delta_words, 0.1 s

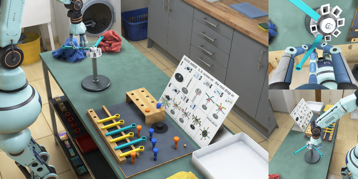R -298 916 1765, 6 100 -1, -12 0 -99, 20, tips 0 -16 147, 16 9 147, -17 8 147. Base. Camera 1158, 0 56 83, 100 0 0

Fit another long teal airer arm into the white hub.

R right 0 close 15t500505498i500501500m500501500 B500500500
